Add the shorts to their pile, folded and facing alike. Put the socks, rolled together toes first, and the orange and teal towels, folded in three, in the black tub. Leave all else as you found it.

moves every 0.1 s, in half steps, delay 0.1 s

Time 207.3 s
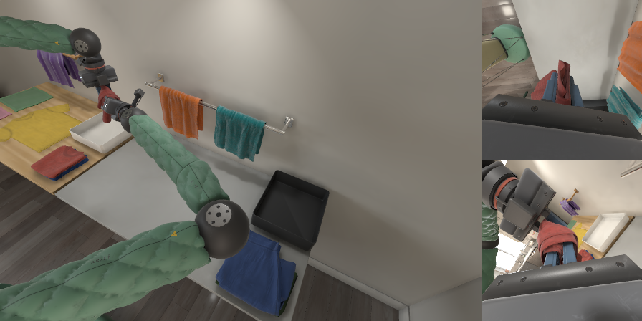C544 R384621446431508572562558553007e497607305 L379629449506600494573500569017e251566426

R497498500532496467500 L499496496500500500504
R497498500520498478500
L500496497499500499504
hold
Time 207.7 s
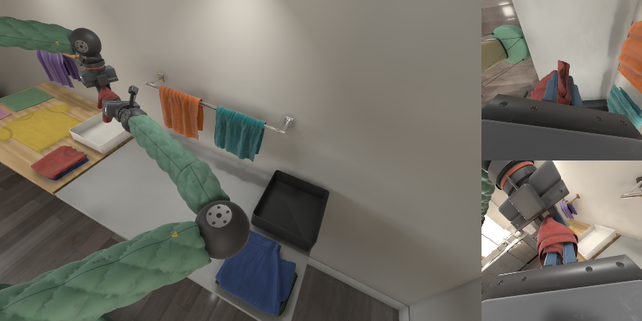C544 R384621446431509572570535563007e498607305 L379629449506600494573500569015e251566426

L497496497
hold
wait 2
R496496499501500499504
hold
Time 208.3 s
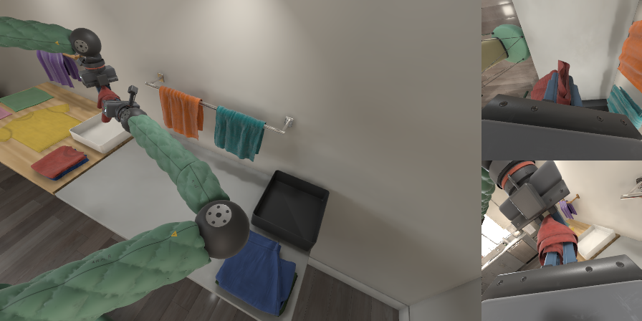C544 R384621446431509572570535563007e497607305 L379629449506600493573500569015e251566426

hold
hold
hold
hold
R497498497507500493500
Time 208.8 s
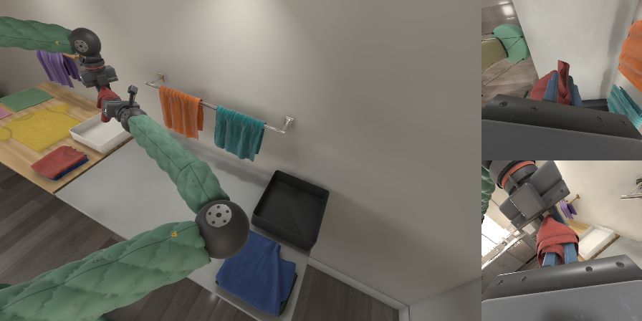C544 R384621446431509572570534563010e497607305 L379629449506600493573500569015e251566426

R500496494514500486500
R503496492517498481500
R504496490519498479500 L497496497500500500504
R506496489520498478500
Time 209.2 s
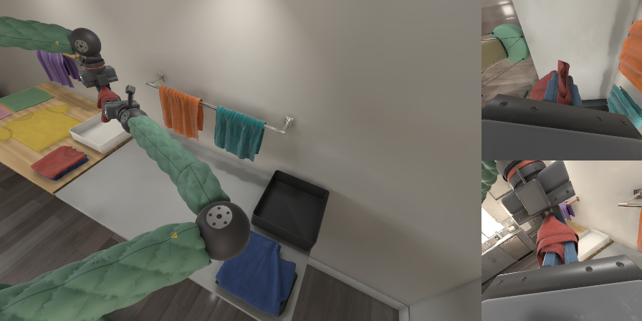C544 R385621445431509572572521566011e498607304 L379629449506600493573500569014e251566426

R506496489519498479500 L499496499
R507496487516498482500 L499496499500498500504
R506496489513498488500
R503496492
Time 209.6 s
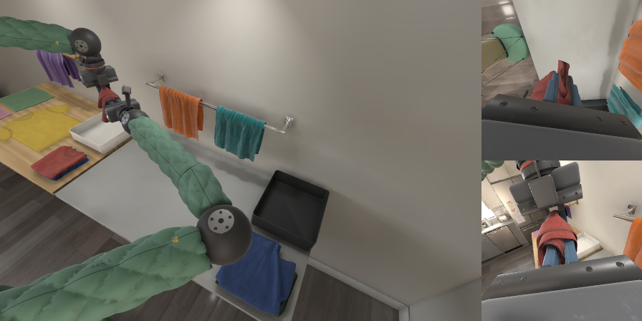C544 R386621443432509573573503568011e499607302 L379629449506600493572500569013e251566426

hold
hold
hold
R497496497
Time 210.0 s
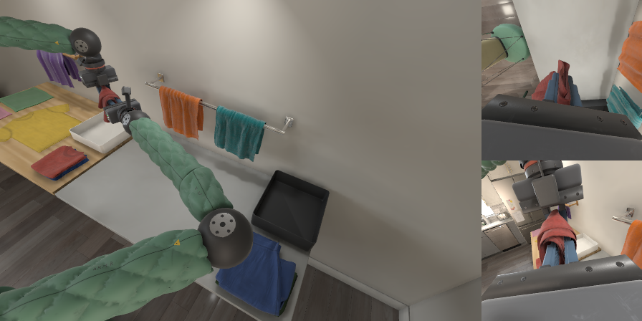C544 R387621443432508572573500569011e499609301 L379629449506600493572500569013e251566426

hold
R499496496503500497503
R502496493504500493500
R506496489509498489500
R507494485513498488500
R512496483513498488500
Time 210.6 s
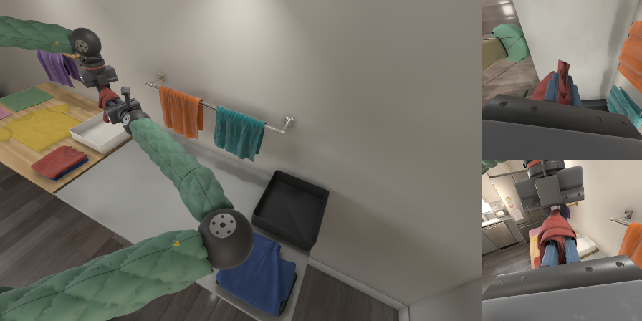C544 R387621442432509572572495569014e500608300 L379629449506600493572500569013e251566426

R512494483512498486500
R512494480513498485500
R512494480514498486500
R509496483512498489500
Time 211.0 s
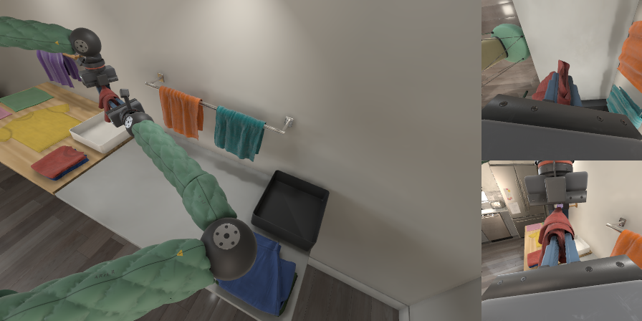C544 R391620439431509572570482569014e502611296 L379629449506600493572500569013e251566426

R504498490507500493500
hold
hold
hold
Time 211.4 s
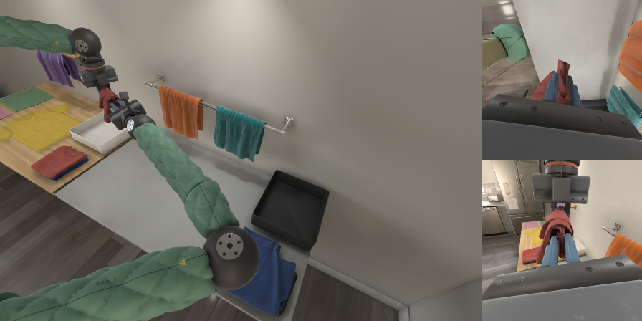C544 R393620437432508573569474568014e503613293 L379629449506600493572500569013e251566426

hold
hold
R493494498
hold
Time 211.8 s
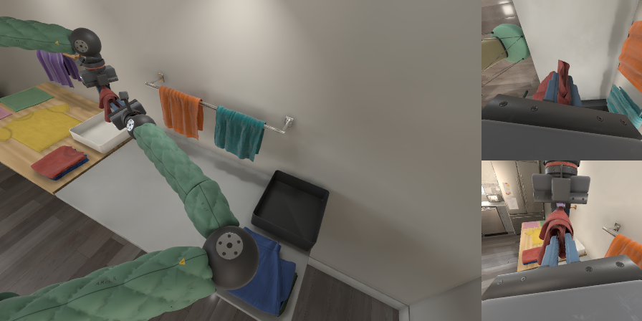C544 R392620437432508573569474568014e503613293 L379629449506600493572500569013e251566426

hold
hold
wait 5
R499496493
R506494486
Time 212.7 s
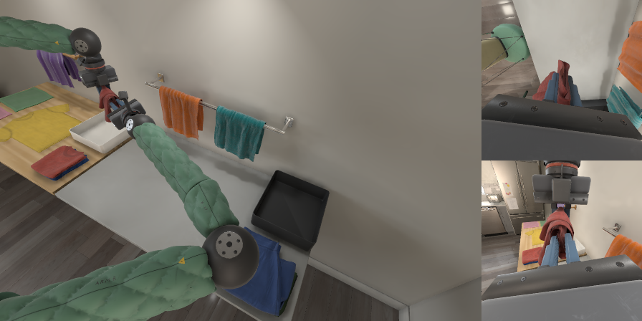C544 R392620437432508573569474568014e503612294 L379629449506600493572500569013e251566426

R515494478
R520492472
R526492467
R530492462
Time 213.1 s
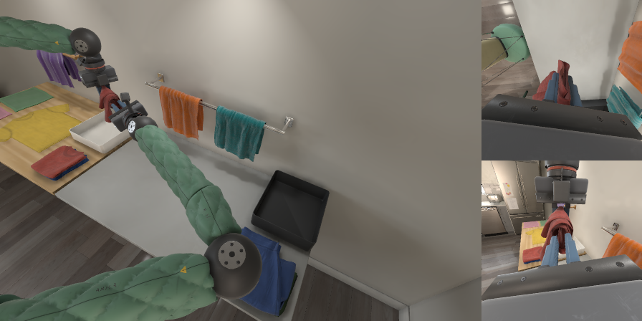C544 R395620433432508573569474568014e504614289 L379629449506600493572500569013e251566426

R532494461
R530494462
R526492467
R523492469
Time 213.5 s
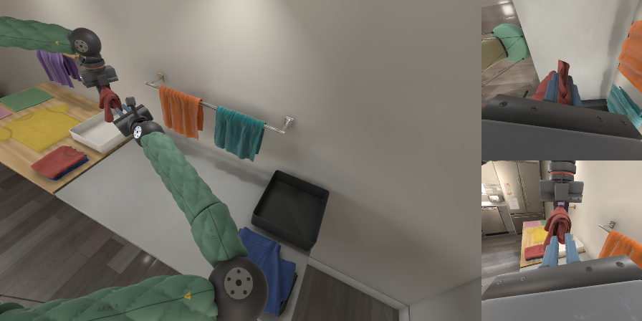C544 R402619426432508573569474568014e507619279 L379629449506600493572500569013e251566426

R516494476
R509496483
R502496493
R497496497
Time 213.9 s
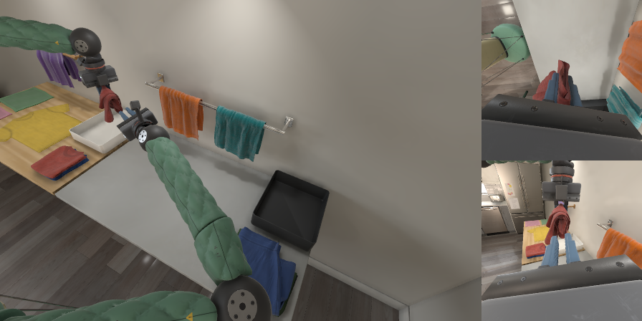C544 R407618421432508573569474568014e508622272 L379629449506600493572500569013e251566426

hold
hold
R496496499514498483500
R496496499532496464504
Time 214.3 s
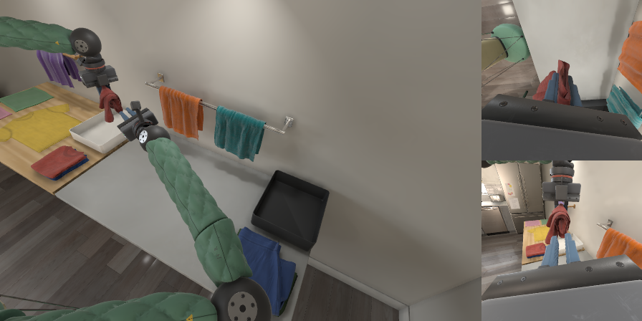C544 R407618421432508573569473568014e508622272 L379629449506600493572500569013e251566426

R496498499552494444500
R496496499569492428506
R496498499575490419500e495568518
R496496499575490419500
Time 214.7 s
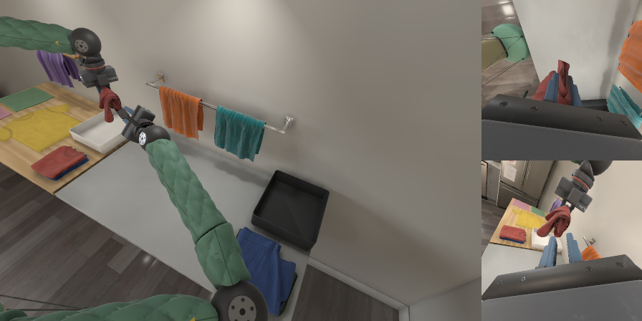C544 R407618420432508572543424549020e508629272 L379629449506600493572500569013e251566426

R493496498577490418500
R493498498575490419505e490566524
R494496500578490419500e491558520
R496498499578490419500
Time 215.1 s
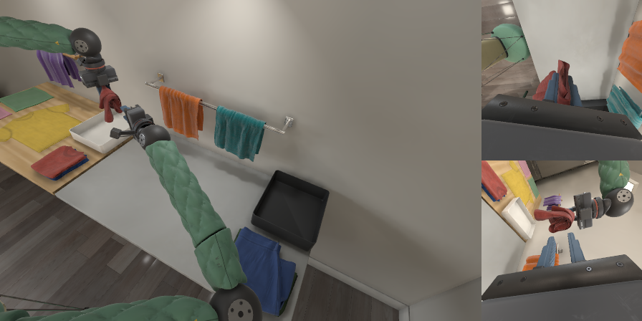C544 R407618420431509572487401500025e507640274 L379629449506600493572500569013e251566426

R496496499577492418500
R496496499577492418505
R496496499577490418500e485552522
R496498499577490418500
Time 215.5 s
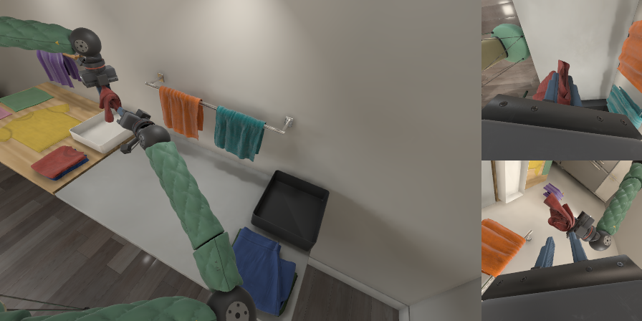C544 R407618420432509573444430455030e506650276 L379629449506600493572500569013e251566426

R496496499578490417500e487546518
R494498500578490419505
R494496500578490419500e485542520
R496496499577490418500
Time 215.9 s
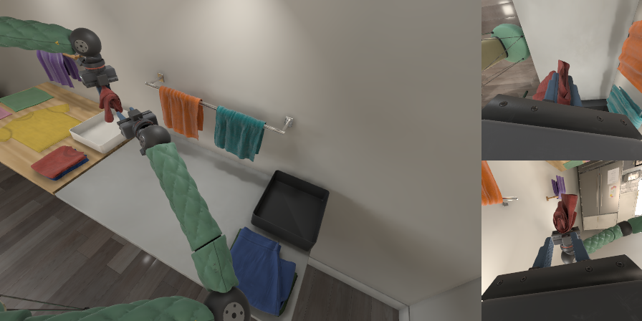C544 R407618421431508572429513431035e503658278 L379629449506600493572500569013e251566426

R496494499577492418500
R496498499578492417504e484538521
R496498499578490419500
R496496499577490418503e486534517
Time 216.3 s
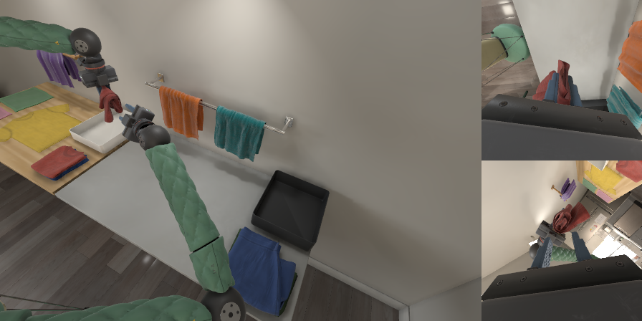C544 R408618420432509573462580454039e501664280 L379629449506600493572500569013e251566426

R496498499575490419500
R496496499577490418500e487530515
R496498499578490419500
R496496499576492421505e487526515
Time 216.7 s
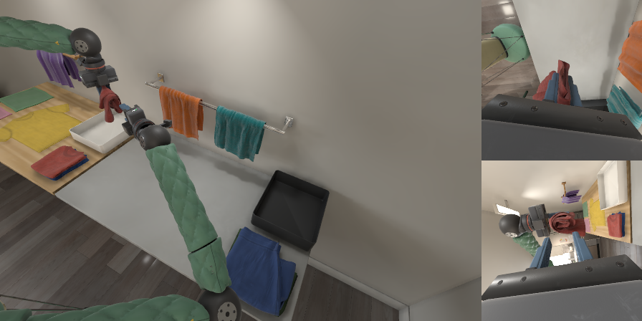C544 R407618420431509572518598505042e499669282 L379629449506600493572500569013e251566426

R496496499578492419500
R496496499574492421500
R496498499552494444500
R496496499530496468500
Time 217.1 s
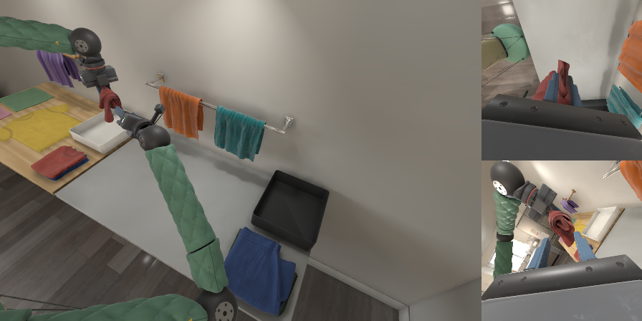C544 R407618420432508573562560551047e497674283 L379629449506600493572500569013e251566426

R496498499516498482500e496506510
R496496499513498485503
R496496499514498486500
R490494498514496486500e473544529
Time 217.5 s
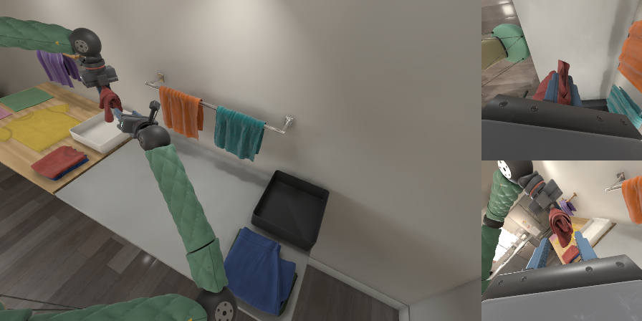C544 R407618420432509572568544559050e497675284 L379629449506600493572500569013e251566426

R490496498509498489500e431606558
R497498500504500493500e421618559
R501502501501502499500e450570534 L496498501
hold
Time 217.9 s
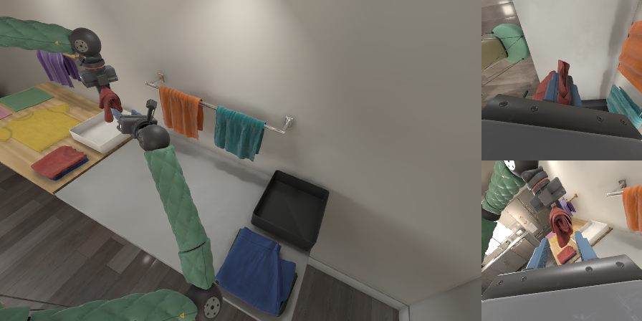C544 R407618421431509572570536562050e487690291 L379629449506600493572500569013e251566426

hold
hold
hold
hold
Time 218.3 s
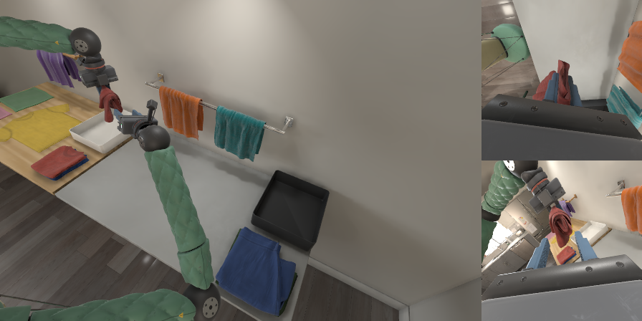C544 R407618420432509572570536562050e486692292 L379629449506600493572500569013e251566426

hold
hold
hold
Re490512510
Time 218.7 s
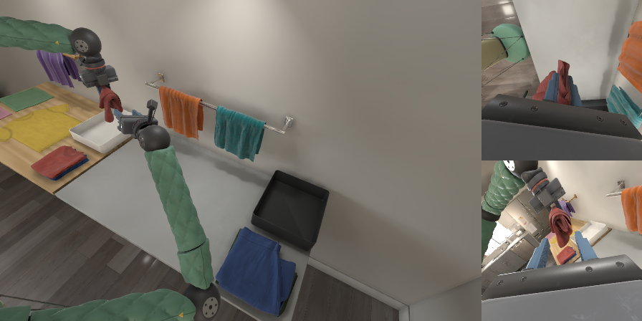C544 R407618421432509572570536562050e486692292 L379629449506600493572500569013e251566426

hold
hold
hold
B500499500
B501495500
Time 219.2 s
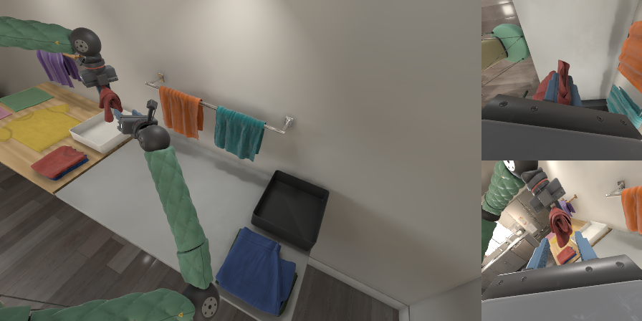C544 R407618420432508572570536562050e485693292 L379629449506600493572500569013e251566426

B503489500
R503498497 B505483500
B506477500
B508471500
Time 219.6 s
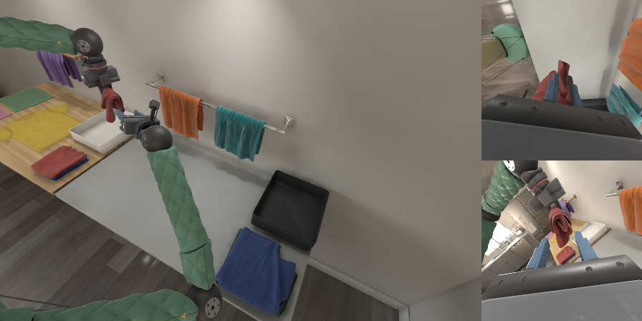C544 R409618420432509573570536562050e489693291 L381629449506600493572500569013e255566425

B509465500
B511459500
B512455500
B513451500
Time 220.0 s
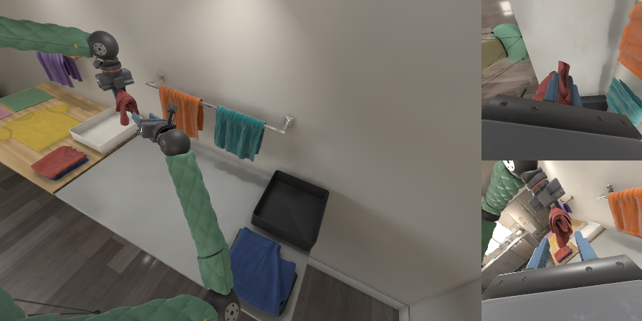C544 R425618417432509573570536562050e503693288 L397629446506600493572500569013e270566422

B514447500
B515442500
B516440500
B516439499
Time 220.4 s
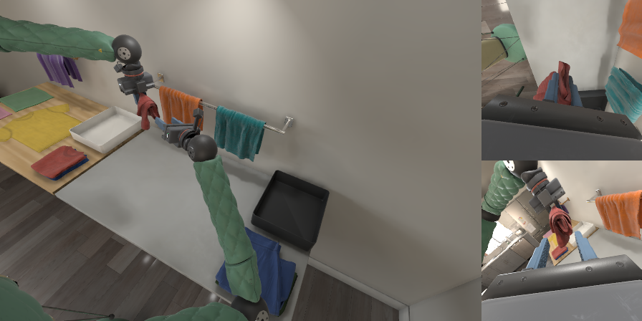C544 R447618413432509572570536562050e525693284 L419629441506600493572500569013e291566418

B516438499
B517435500
B517435500
B517436499
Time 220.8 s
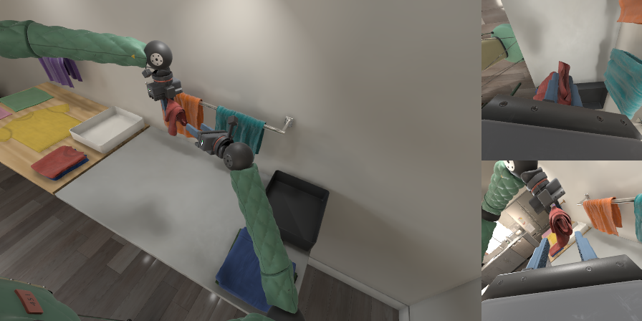C544 R474618407432509573570536562050e551693278 L445629435506600493572500569013e318566412

B516438499
B516438500
B515443500
B515444500
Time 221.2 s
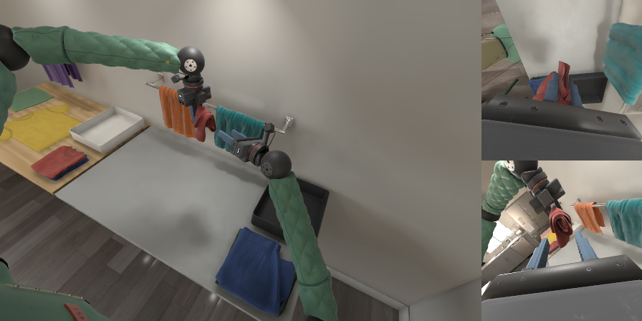C544 R500618401432508573570536562050e577693273 L472629430506600493572500569013e344566407

B514448500
B513451500
B511456499
B510463500
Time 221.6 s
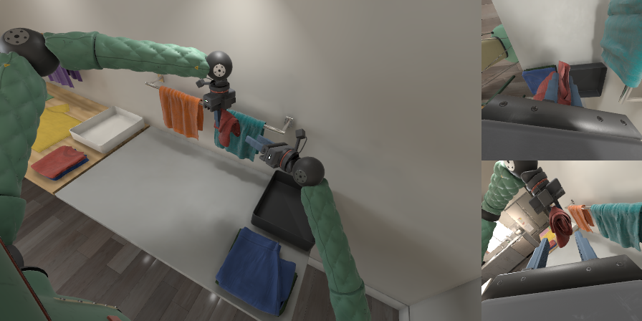C544 R522618396432508573570536562050e600693268 L494629425506600493572500569013e366566402

B509467500
B507473500
B505479500
B504486500
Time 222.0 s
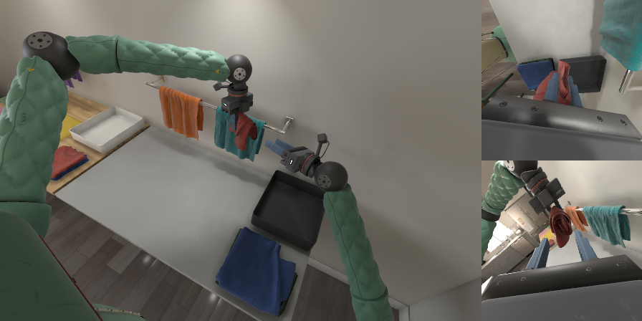C544 R537618393432508573570536562050e614693265 L508629422506600493572500569013e380566399

B503491500
hold
hold
hold
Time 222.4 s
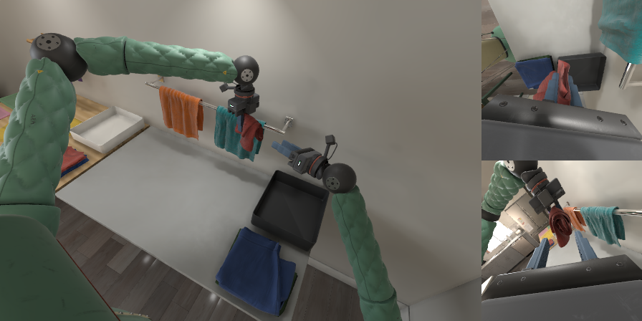C544 R541618393432508573570536562050e618693264 L513629421506600493572500569013e384566398

hold
hold
hold
hold
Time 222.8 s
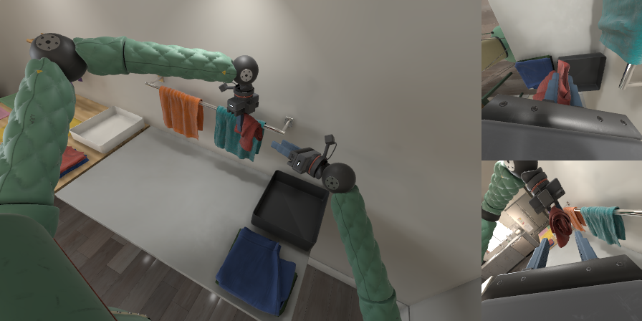C544 R540618393432509573570536562050e618693264 L512629421506600493572500569013e385566398

L496498499
hold
hold
R499498501500502500500
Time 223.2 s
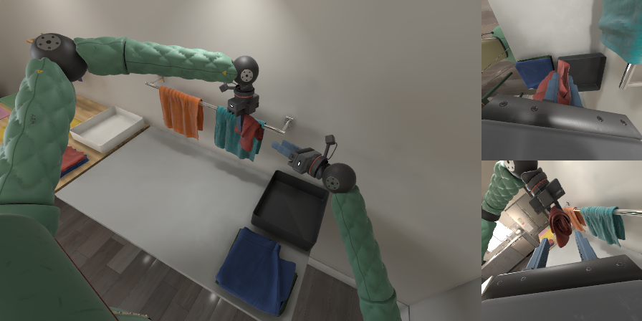C544 R541618393432509573570536562050e618693264 L513629421506600493572500569013e384566398

R503498506500504500500
R508500509499508499500e504494501
R511500512499510499500e507488499
R515500513499514499500e510486496
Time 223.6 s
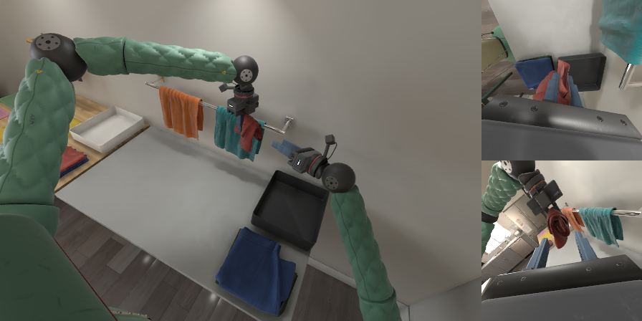C544 R542619394434509574572536559050e619692264 L512629421506600493572500569013e384566398

R518502516500516500500e510486496
R522502517500518500500e513482493
R529498519501520499500e514476492
R534496520501522499500e517472489
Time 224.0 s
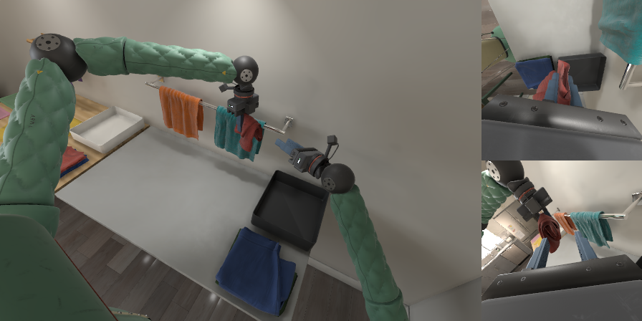C544 R546619397442509581578536551050e622688261 L512629421506600493572500569013e384566398

R535496519504522499500e519472488
R539496518507522499500e520470483
R541492516508522500500e522466482
R542490512510522499500e522462479
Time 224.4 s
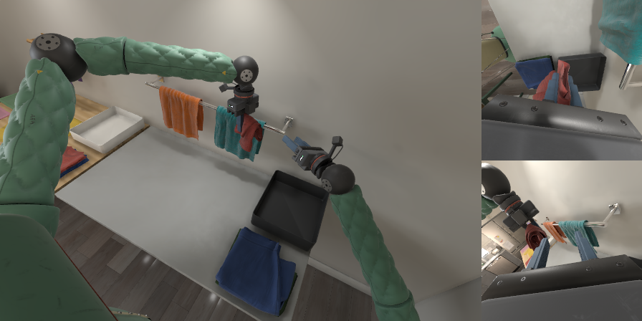C544 R554619402456507589585534540050e626682257 L512629421506600493572500569013e384566398

R542488506513522499500e522462476
R544486502514520497500e523458472
R541486499514516497500e522456474
R538482496516512496500e522454471
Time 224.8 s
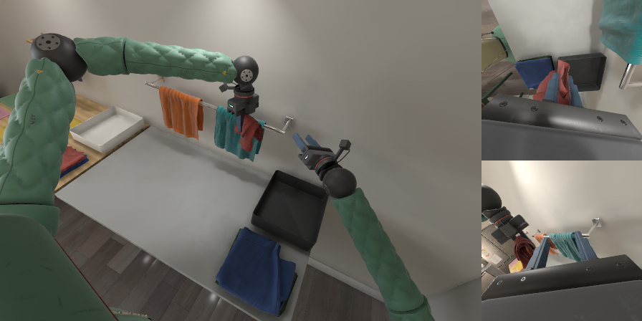C544 R563618404468501595590532530050e631673251 L512629421506600493572500569013e384566398

R536484491518510496500e522456465
R534486484519506493500e521450464
R527492479516502493500e519454462
R523494475514500492500e516454462
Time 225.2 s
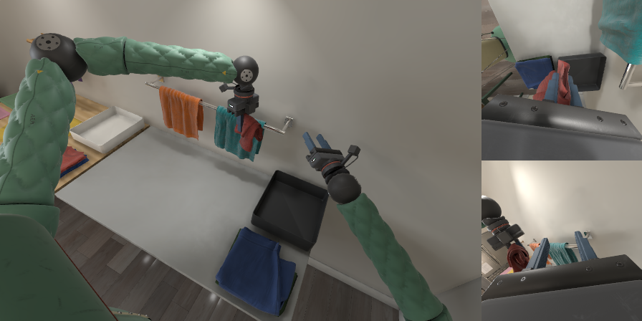C544 R572615403476489596593525526050e636663242 L512629421506600493572500569013e384566399

R518500472513496490500e515454461
R516506468510494487500e514454456
R513516465506492486500e511456459
R513526462502490484500e509460455
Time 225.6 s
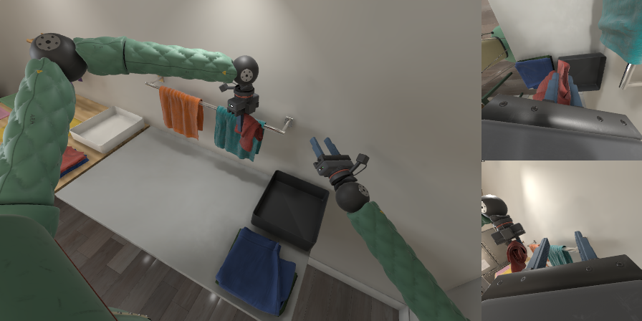C544 R577615397473482595594516530050e640654232 L512629421506600493572500569013e384566399

R512532463497488486500e508462456
R515540461493486484500
R516548459488488484500
R519554457485490484500e501474458
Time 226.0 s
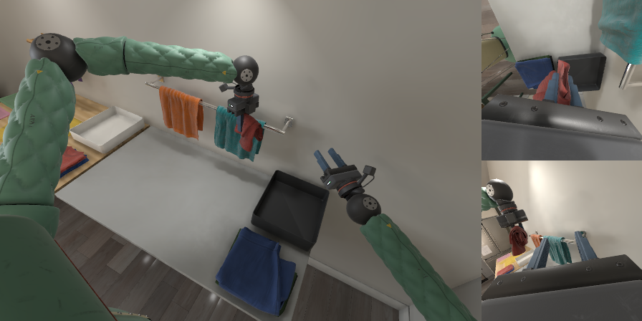C544 R580623389464486592593507537050e642645220 L512629421506600493572500569013e384566399

R523560455483492486500e499478456
R528572451479492484500e498476455
R533570451476494484500e498474455
R532566455475498485500e496482467
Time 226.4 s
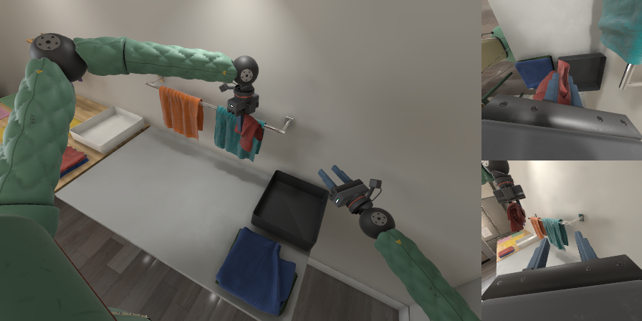C544 R586636380458501591591502542050e641638208 L512629421506600493572500569013e384566399

R536568454475500485500
R539568454476502487500
R540562456476504490500
R540558456476506490500
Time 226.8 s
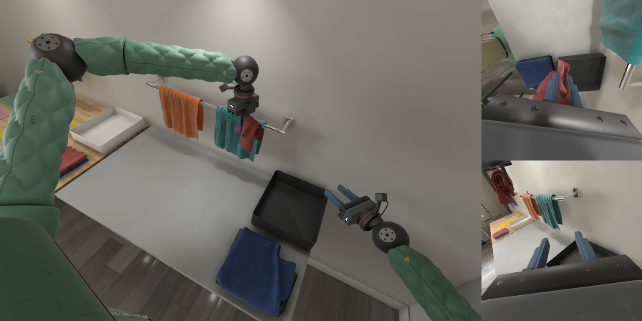C544 R594651371458520589591500542050e640633198 L512629421506600493572500569013e384566399

R540554456478506491500
R539550457480508491500
R536544463482508493500
R532538467483508491500
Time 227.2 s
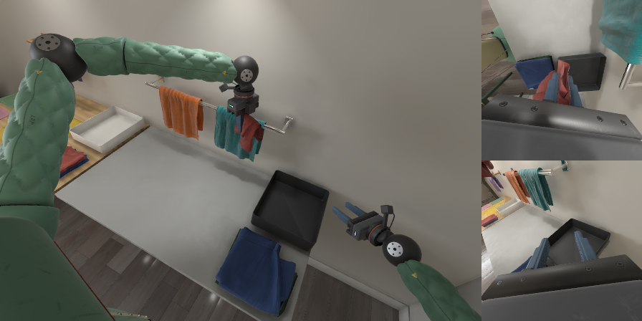C544 R603663362464536586592501538050e638630189 L512629421506600493572500569013e384566399

R529534469485508493500
R525528474487506496500
R519520479492506497500
R512512483493504496500
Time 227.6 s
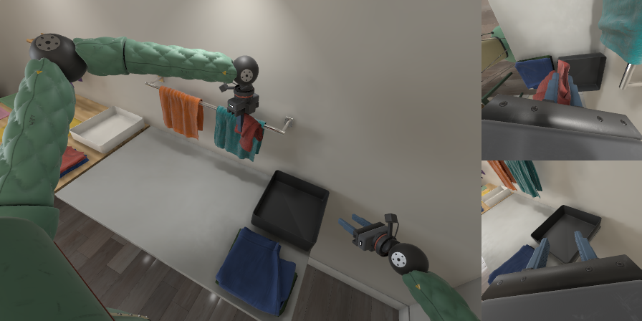C544 R610671356470547583594500533050e637629184 L512629421506600493572500569013e384566399

R506506489494502497500
hold
hold
L499498499
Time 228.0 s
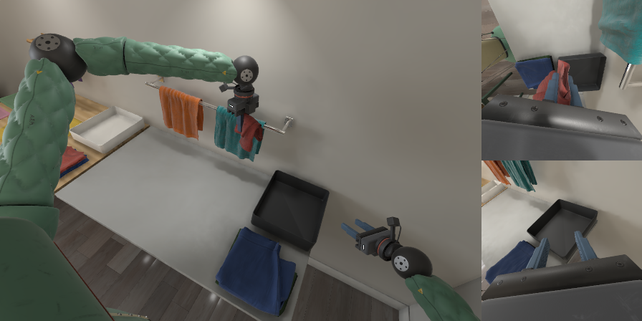C544 R612673353473550582595500531050e637629183 L512629421506600493572500569013e384566399

L507502493500504500500
L519508488501510501500
L534516484503516500500
L549524478503520500500
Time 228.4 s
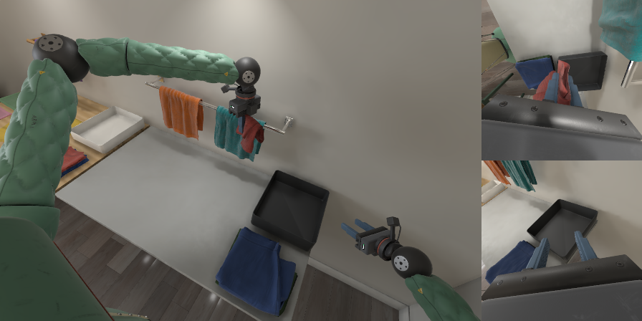C544 R612673353473550582595500531050e637629183 L515630420505600493575500567013e387567399

L558534474503524500500
L561538471504528501500
L563542473504530501500
R496496499 L560546473504532501500
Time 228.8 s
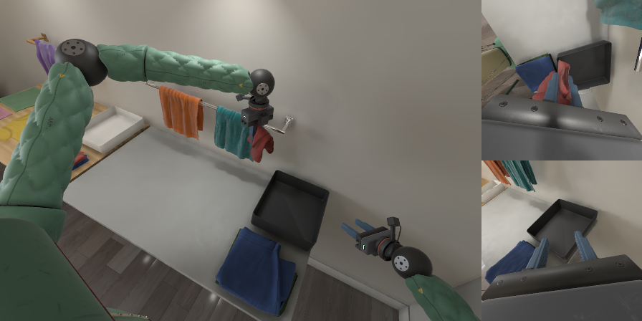C544 R613673353473550582595500531050e637629183 L526637416504600495585500553013e398569401

L557548476504532501500e583528506
L553548480506530500500
L550548483506530500500
L546552484504530501500
